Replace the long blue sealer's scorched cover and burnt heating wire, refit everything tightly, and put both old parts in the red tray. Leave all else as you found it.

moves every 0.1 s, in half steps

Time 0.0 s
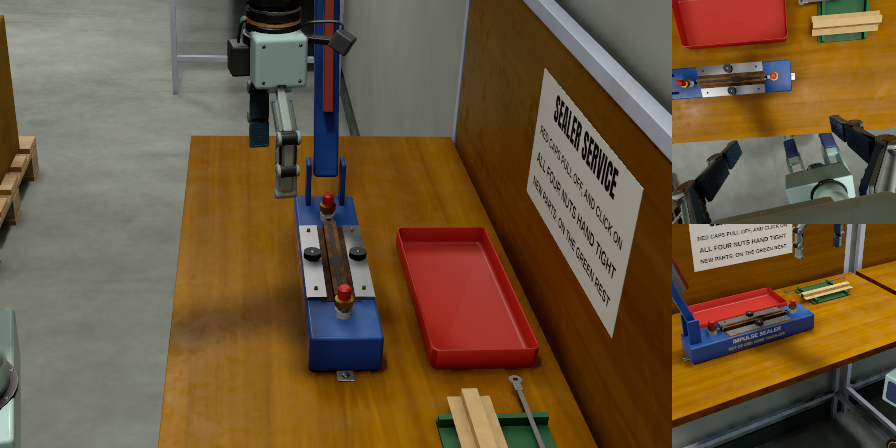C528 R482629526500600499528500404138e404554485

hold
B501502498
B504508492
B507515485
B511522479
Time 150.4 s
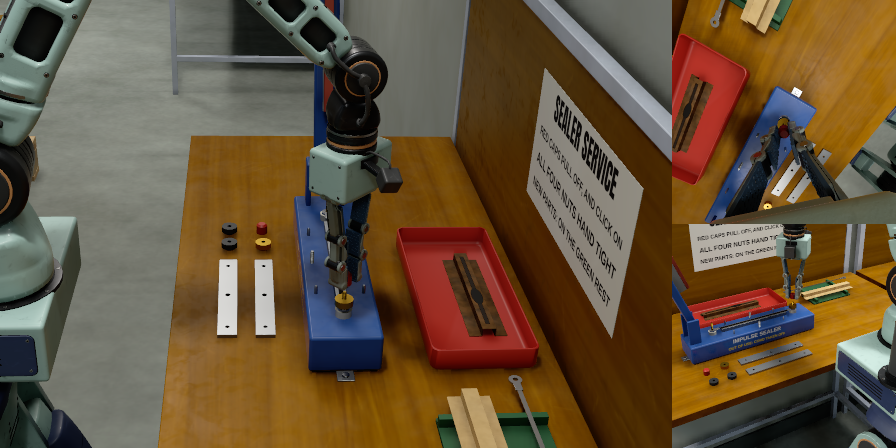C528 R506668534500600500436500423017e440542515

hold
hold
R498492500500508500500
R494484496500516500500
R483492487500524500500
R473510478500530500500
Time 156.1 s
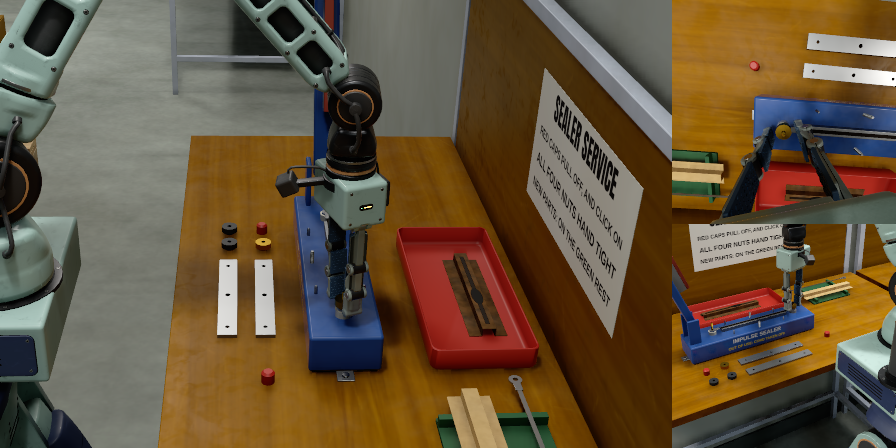C528 R506677534500600501457499590037e442546529

R500498498500496500500
R500498498500482500500
R500500500498460500500
R502500500498426498500
R502500500500398498500
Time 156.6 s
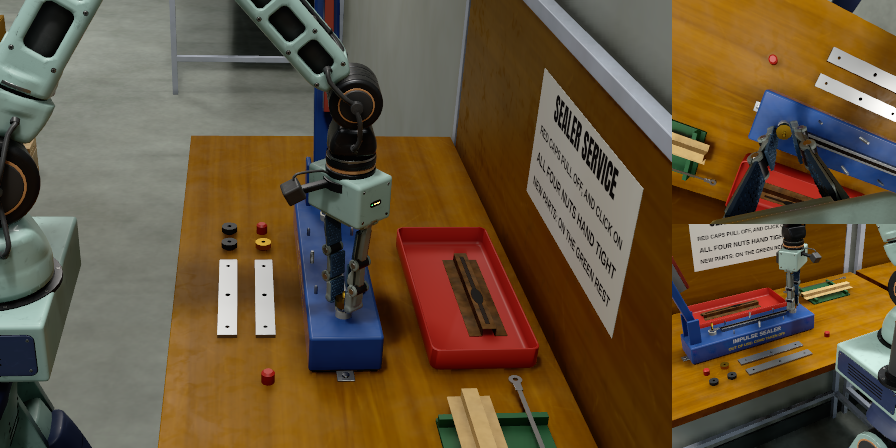C528 R506677534500600500424500565023e443546527

R502500500500384500500
R502500500500382500500
R502500500500382500500
R500498500500384498500
R500498500500382498500
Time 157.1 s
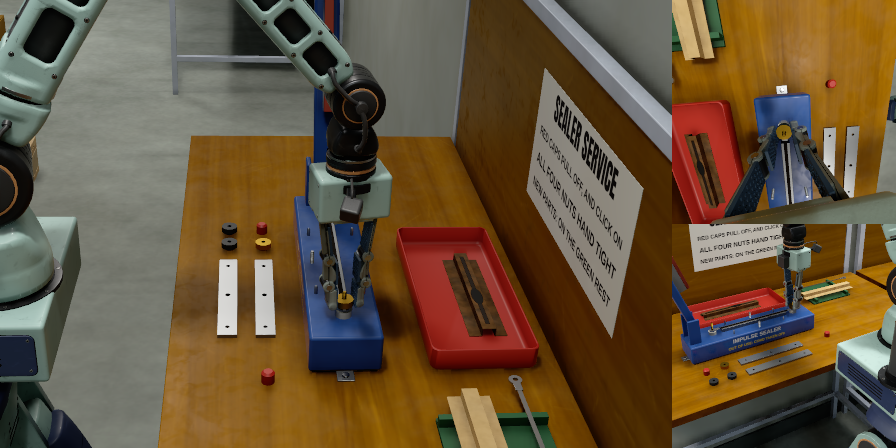C528 R506677534500600500408500462023e444545520

R500498500498382500500
R500498500498384500500
R500498500500384500500
R500498500500384500500e508502465
R500498500500384500500
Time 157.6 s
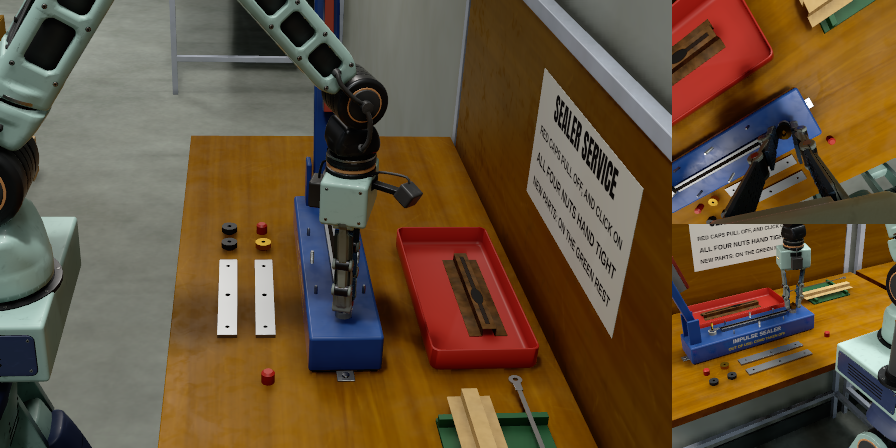C528 R506676534500600500492500400023e446545512

R500498498500384500500
R500498498498382500500
R500498498498382500500
R500498498498384500500
R500498498498384500500
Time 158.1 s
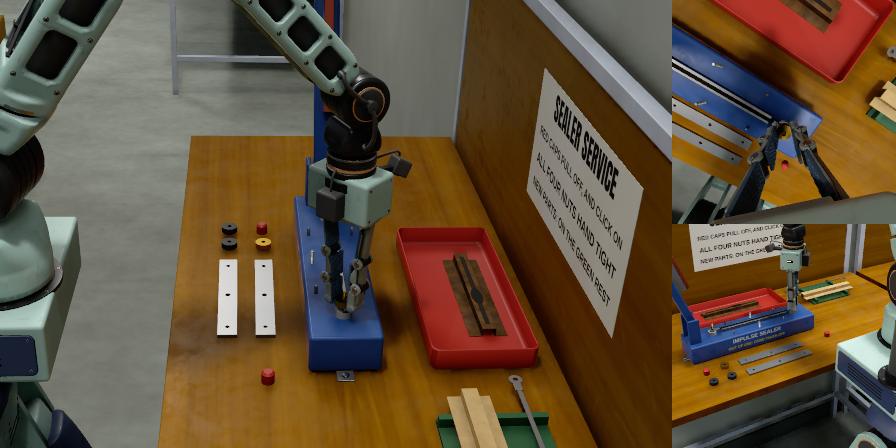C528 R506676534500600500585500448023e448547504

R500498498498382500500
R500498498500382500500
R500498498500384500500e510510461
R500498498500384500500
R500498498500384500500
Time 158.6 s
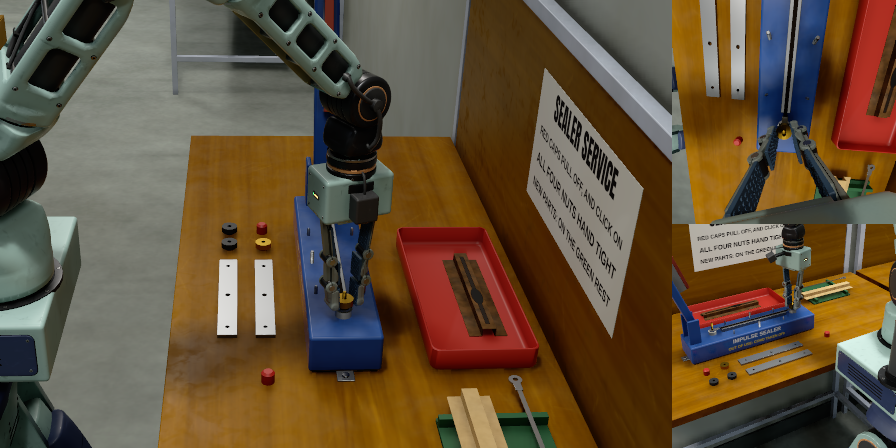C528 R506676534500600500585500552023e451549495

R500498498500384500500
R500498498500382500500
R500498498500384500500
R500498500500390500500e516524457
R500498500500432500500
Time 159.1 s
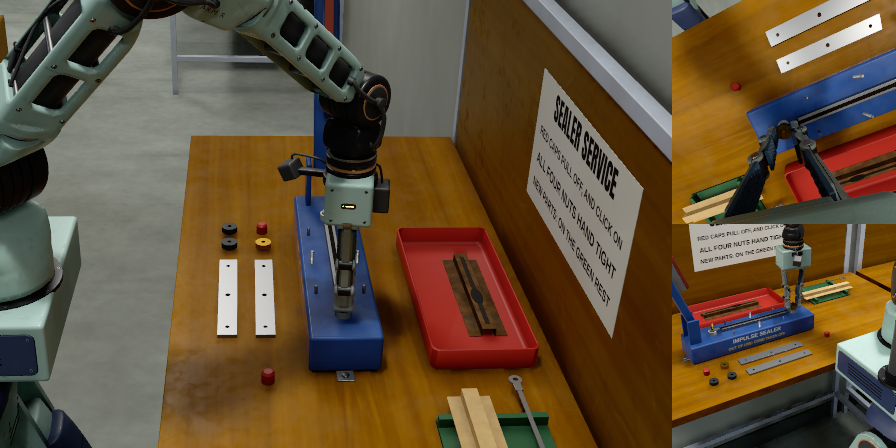C528 R506676534500600500498500600023e455554484

R500498500500476500500
hold
hold
R500498500500520500510
R500498500500544500500
